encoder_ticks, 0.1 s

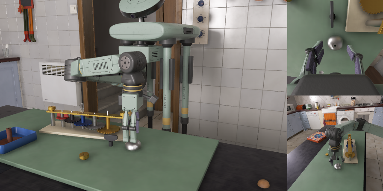R joints 11 102 -80 96 -77 99 -25, 631 316 68, 0 0 -100, -93 -37 0, 71. Torso joints 499. Base. Camera 1258 811 395, -79 -57 -24, -58 81 0
2179,3212,1143,3141,1176,3174,1766,71,499,0,0,2048

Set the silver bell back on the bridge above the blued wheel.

2180,3211,1143,3142,1175,3174,1760,71,499,0,0,2048
